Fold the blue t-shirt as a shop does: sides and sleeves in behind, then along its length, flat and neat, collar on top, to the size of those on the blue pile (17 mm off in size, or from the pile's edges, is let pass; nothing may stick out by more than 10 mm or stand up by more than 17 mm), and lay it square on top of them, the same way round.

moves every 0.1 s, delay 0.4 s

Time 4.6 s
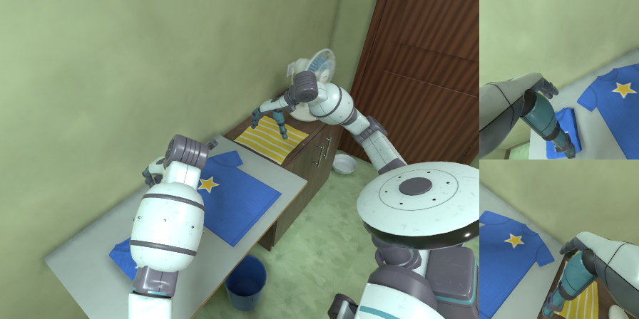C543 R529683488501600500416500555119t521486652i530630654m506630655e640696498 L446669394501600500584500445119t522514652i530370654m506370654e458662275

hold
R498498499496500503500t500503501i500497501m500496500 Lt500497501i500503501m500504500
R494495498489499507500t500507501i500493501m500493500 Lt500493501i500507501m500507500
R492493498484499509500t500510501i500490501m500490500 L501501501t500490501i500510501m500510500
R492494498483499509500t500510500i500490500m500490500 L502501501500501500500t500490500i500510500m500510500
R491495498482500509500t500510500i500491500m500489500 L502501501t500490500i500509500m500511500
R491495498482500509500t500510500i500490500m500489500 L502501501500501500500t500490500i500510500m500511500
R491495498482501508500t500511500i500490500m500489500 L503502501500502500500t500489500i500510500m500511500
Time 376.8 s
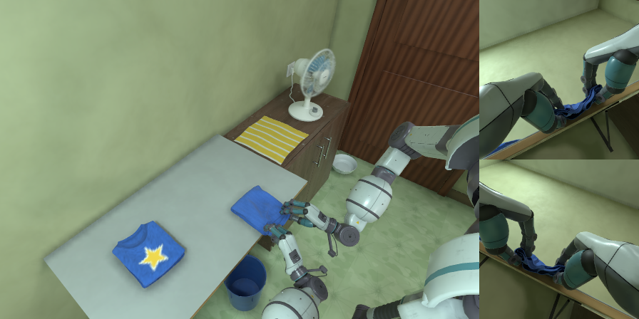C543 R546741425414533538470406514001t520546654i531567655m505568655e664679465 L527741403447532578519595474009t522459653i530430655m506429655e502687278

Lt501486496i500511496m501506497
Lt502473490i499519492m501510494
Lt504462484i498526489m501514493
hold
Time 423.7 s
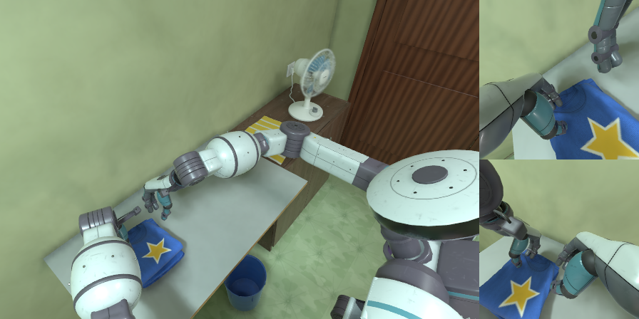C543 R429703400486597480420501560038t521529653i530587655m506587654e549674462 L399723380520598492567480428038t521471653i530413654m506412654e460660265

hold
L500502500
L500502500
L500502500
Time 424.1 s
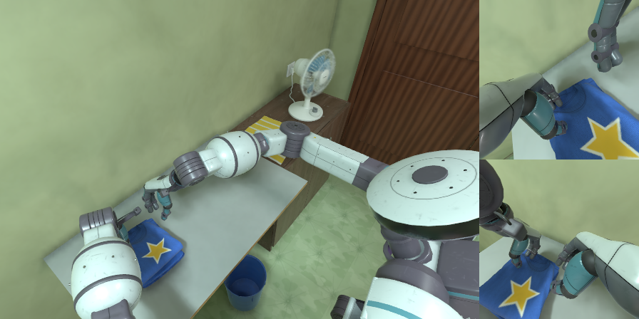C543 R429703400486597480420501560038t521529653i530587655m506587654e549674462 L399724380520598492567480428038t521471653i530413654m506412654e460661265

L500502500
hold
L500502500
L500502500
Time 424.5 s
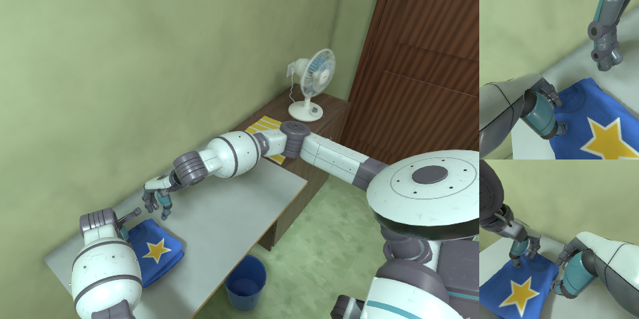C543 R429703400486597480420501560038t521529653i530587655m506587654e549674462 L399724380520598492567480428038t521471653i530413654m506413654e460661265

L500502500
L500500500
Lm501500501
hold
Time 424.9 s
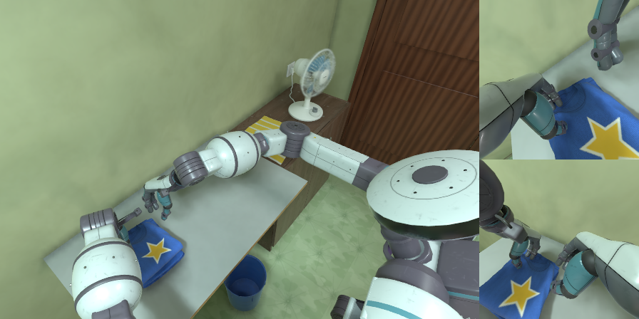C543 R429703400486597480420501560038t521529653i530587655m506587654e549674462 L399725380520598492567480428038t521471653i530413654m506413654e460661265

hold
hold
hold
Lm499500500
L500501500
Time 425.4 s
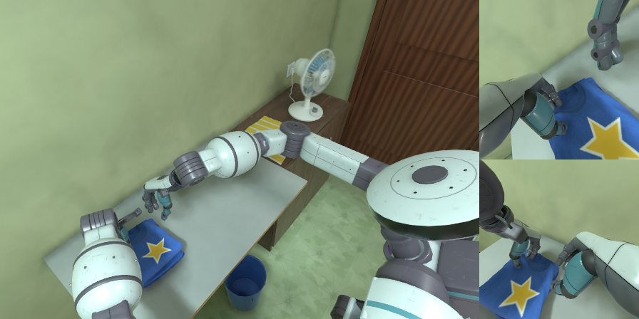C543 R429703400486597480420501560038t521529653i530587655m506587654e549674462 L399725380520598492567480428037t521471653i530413654m506413655e460661265

hold
Lm500499500
L499501501
L498502501
hold
L498501501
L498501502m500498501
L498502502
L498502502
L498501502
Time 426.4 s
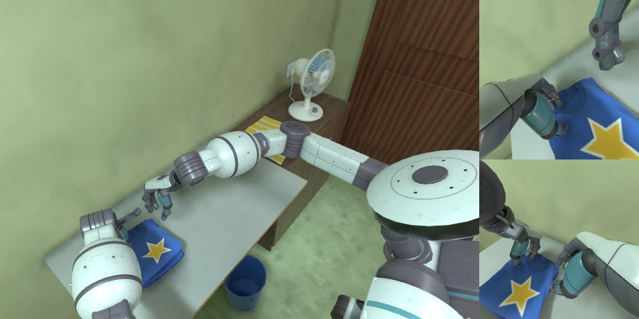C543 R429703400486597480420501560038t521529653i530587655m506587654e549674462 L399725380520598492567480428037t521471653i530413654m506414654e460661266

L498501502m500496502
L498502502
Lm500495502
Li501499501
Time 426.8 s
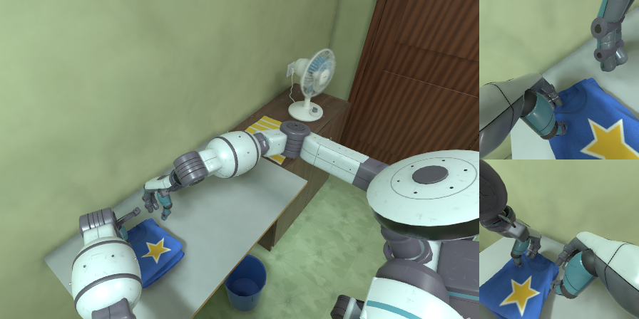C543 R429703400486597480420501560038t521529653i530587655m506587654e549674462 L398725381520598492567480428036t521471653i530413654m506415654e460662267

hold
Lm499494502
Li500499500m499493501
L499501500
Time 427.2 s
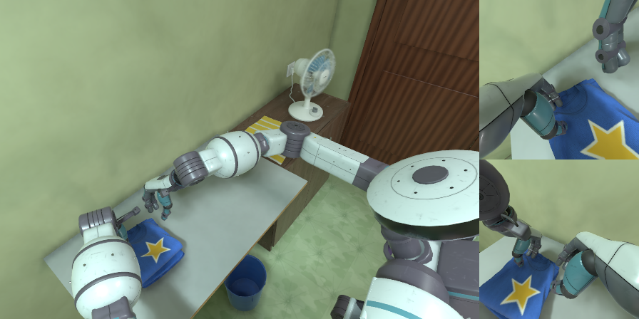C543 R429703400486597480420501560038t521529653i530587655m506587654e549674462 L397725382520598492567480428037t521471653i530413655m506415654e460662268

L499500500
L499500501m500494502
L499498501
L499496500
L499494500m500497501
L500492500m501500500
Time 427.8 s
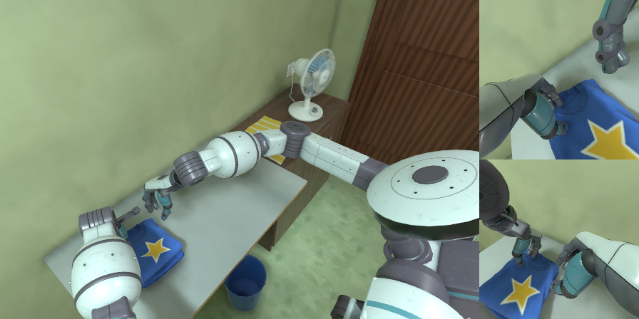C543 R429703400486597480420501560038t521529653i530587655m506587654e549674462 L397725382520598492567480428038t521471653i530413655m505412654e460662268

L500491500m501502500
L500491499m500504499
L500491498
L500491497501500500500
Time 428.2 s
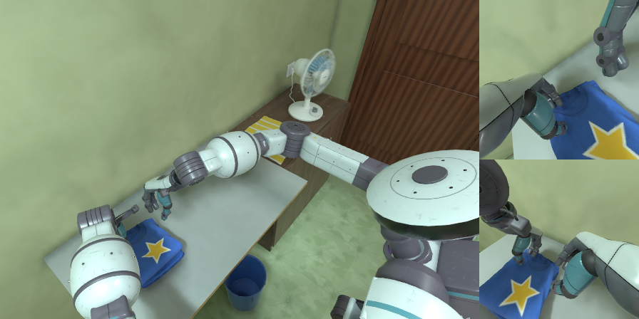C543 R429703400486597480420501560038t521529653i530587655m506587654e549674462 L397723382520598492567480428040t521471653i530412655m505408656e460661268

L501489494502500500500
L501487491503500500500m500501500
L501486488505500500500
L501486486505499500500e506496479
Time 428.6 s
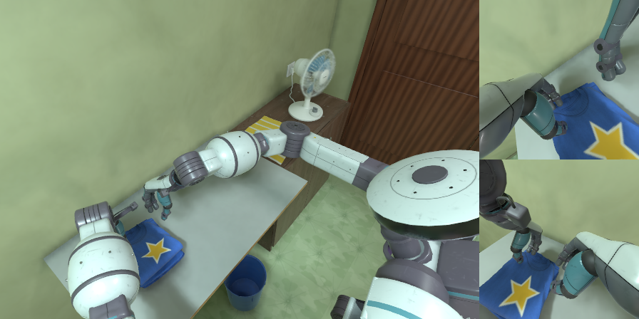C543 R429703400486597480420501560038t521529653i530587655m506587654e549674462 L397719381520598492567480428039t521471653i530412655m506412655e460660267

L501486484506499500500
L501485484506500500500
L501488483506500500500
L500487484506499500500
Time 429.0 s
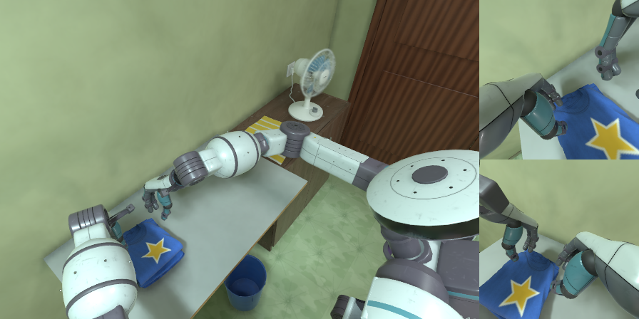C543 R429703400486597480420501560038t521529653i530587655m506587654e549674462 L398714377520598497567485427038t521471653i530412655m506413655e461660262

L500488483506499500500
L501488484506500500500
L501490487505500500500
L501492489504499500500
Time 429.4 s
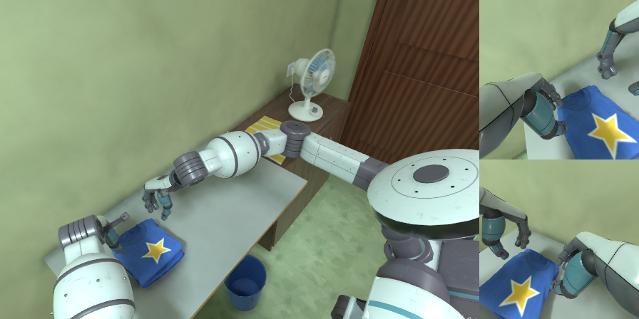C543 R429703400486597480420501560038t521529653i530587655m506587654e549674462 L398708371519598506568492427038t521471653i530412655m506413655e464659252

L501494493
L500497495502500499500
L500499498
L500500499500500500500
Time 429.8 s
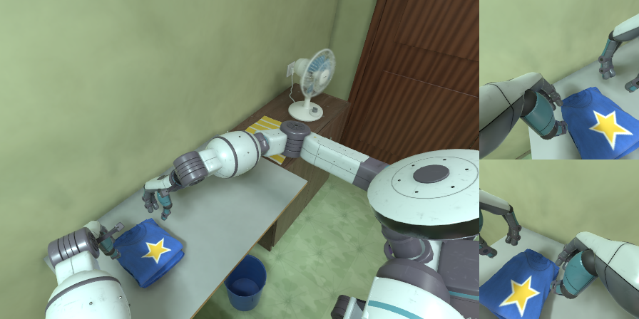C543 R429703400486597480420501560038t521529653i530587655m506587654e549674462 L398703365518597514568498427038t521471653i530412655m506413655e467660243

L500500500
hold
hold
L501500499
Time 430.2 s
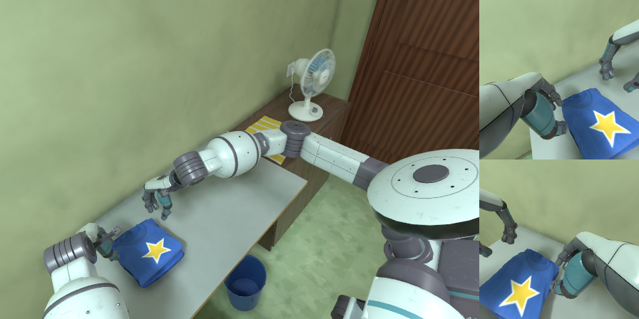C543 R429703400486597480420501560038t521529653i530587655m506587654e549674462 L398702363519597516568499427038t521471653i530412655m506413655e468661241

L502500498501500501500
L503500497502500502500
L504500495502500502500
L506500493503499503500
L507500492504499505500
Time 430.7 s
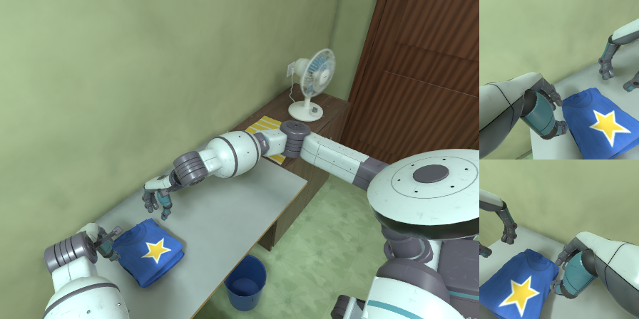C543 R429703400486597480420501560038t521529653i530587655m506587654e549674462 L398702363518597516568499427038t521471653i530412655m506413655e468661240

L509501490505499506500i500501500
L511500490505499506500
L512500488506500506500
L512501488507500507500
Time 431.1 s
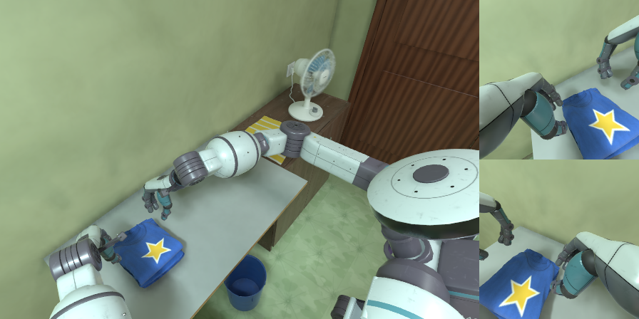C543 R429703400486597480420501560038t521529653i530587655m506587654e549674462 L400702361514597520569505428038t521471653i530412655m506413655e471662236

L513502486507499508500
L514502486507499508500
L515502485508499509500
L515504485508499509500
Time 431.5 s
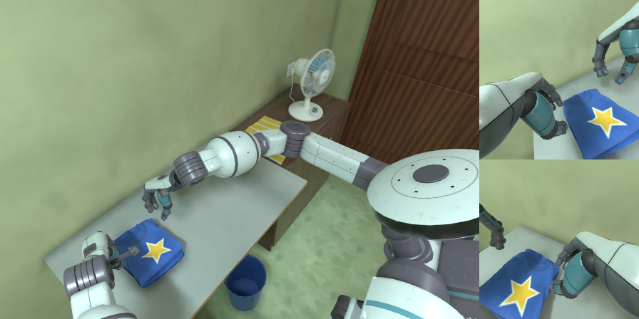C543 R429703400486597480420501560038t521529653i530587655m506587654e549674462 L404702356504596528569517429038t521471653i530413655m506413655e476664226

L515505485508499509500
L516506485509499510500
L516506485509499510500
L516507485509499510500
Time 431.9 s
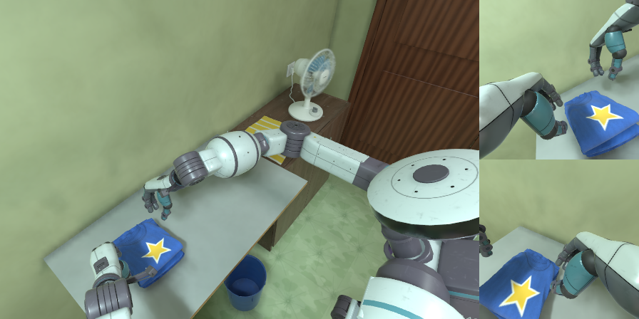C543 R429703400486597480420501560038t521529653i530587655m506587654e549674462 L409702351491592538566534433038t521471653i530413655m506413655e485667214

L514507487508500509500
L512507490506500507500
L509506492505500506500
L508505493505500506500
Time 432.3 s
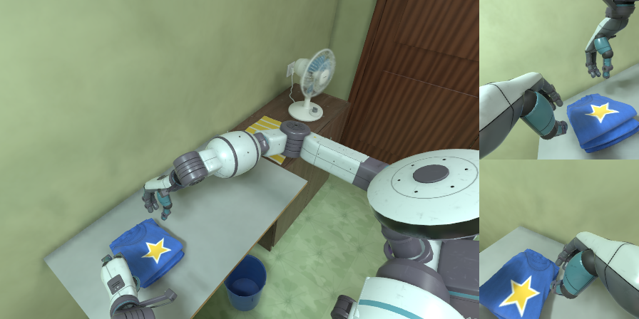C543 R429703400486597480420501560038t521529653i530587655m506587654e549674462 L415704345477584549561552440038t521471653i530413655m506413655e496669202

L508505493505500505500
L508506493504500505500e510503494
L507505493504499505500e509504494
Re499502499 L507505494504499505500e509504494
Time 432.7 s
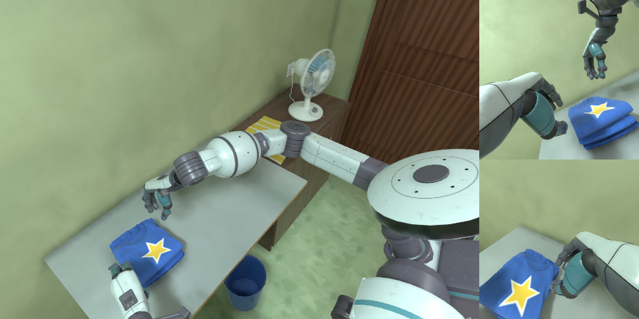C543 R429703400486597480420501560038t521529653i530587655m506587654e549674462 L420706341468576556555563446038t521471653i530413655m506413655e503670196

L508505494504500505500
L508505493505500506500
L509508492505500506500
L510508492506500508500
